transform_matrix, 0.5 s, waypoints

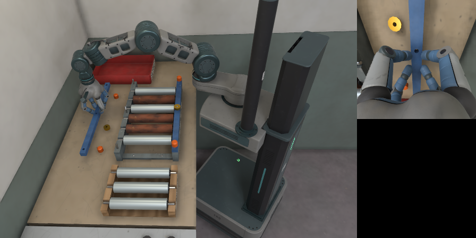R 582 397 59, 0 0 -100, 98 -19 0, 32, tips 0 -25 156, 26 0 157, 0 26 157, -25 0 156. Base. Camera -333 914 933, 45 -54 -71, -80 -60 -5
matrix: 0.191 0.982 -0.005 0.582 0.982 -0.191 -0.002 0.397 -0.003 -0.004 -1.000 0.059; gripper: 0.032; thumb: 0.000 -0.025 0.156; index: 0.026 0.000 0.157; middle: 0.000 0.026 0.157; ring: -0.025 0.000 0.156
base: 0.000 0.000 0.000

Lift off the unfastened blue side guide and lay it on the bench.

matrix: 0.191 0.982 -0.003 0.582 0.982 -0.191 0.002 0.397 0.002 -0.003 -1.000 0.026; gripper: 0.017; thumb: 0.000 -0.001 0.142; index: -0.014 0.000 0.130; middle: 0.000 -0.014 0.130; ring: 0.013 0.000 0.131
